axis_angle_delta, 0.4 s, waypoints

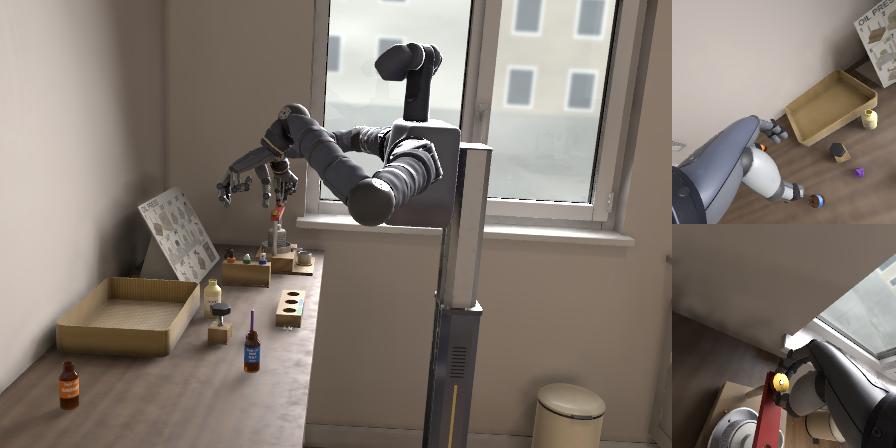R 436 -539 215, 0 0 -100, -26 -96 0, 20, tips 12 28 124, 24 63 125, 7 63 125, -10 43 55, -22 42 50. L 468 291 375, 0 0 -100, -100 0 0, 73, tips 15 -3 125, 24 -91 126, 7 -91 125, -10 -40 66, -22 -39 59. Base. Camera 298 1838 682, -3 -98 -22, -100 1 6

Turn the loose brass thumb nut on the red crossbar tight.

right position: 0.1 0.0 0.0; rotation: 0.00 0.00 -1.00 13.4; gripper: 0.5; thumb: 1.1 3.1 -1.2; index: -0.3 -1.5 -0.5; middle: -0.1 -1.4 -0.6; ring: 0.0 -0.1 0.0; little: 0.0 0.0 0.0
left position: 0.1 0.0 0.0; rotation: 0.24 0.97 -0.07 0.1; gripper: 7.3; thumb: 0.0 0.1 0.0; index: 0.0 0.0 0.0; middle: 0.0 0.0 0.0; ring: 0.0 0.0 0.0; little: 0.0 0.0 0.0
base: 0.0 0.0 0.0
